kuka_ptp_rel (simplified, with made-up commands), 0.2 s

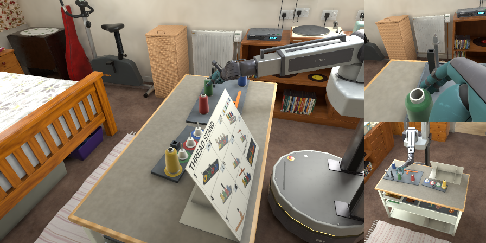R joints -18 82 81 -56 -68 143, 724 49 95, 71 -4 -71, -6 -100 0, 57, tips 15 11 122, 24 83 123, 7 84 123, -9 31 78, -18 33 70. Torso joints 622. Base. Camera 415 1202 703, 32 -74 -59, -94 -34 -8

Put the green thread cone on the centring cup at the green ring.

PTP_REL {A1 0.08, A2 -0.17, A3 2.7, A4 -0.05, A5 0.17, A6 0.11}
GRIP(57.0)
